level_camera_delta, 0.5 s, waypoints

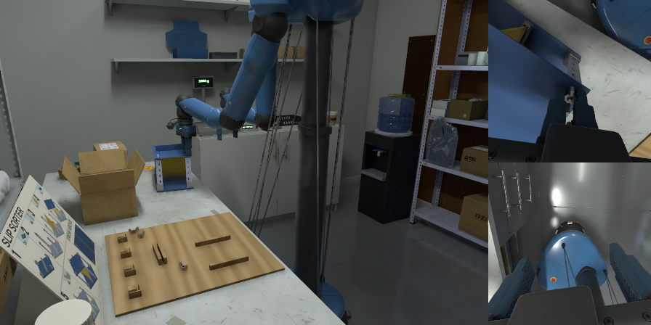R -90 385 1811, 0 100 0, 79 0 61, 94. L -262 390 1514, 0 100 0, 67 0 -75, 13. Base. Camera 573, 0 28 96, 100 0 0

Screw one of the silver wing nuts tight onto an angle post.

R500500500 L500503502500631500487 B500500500
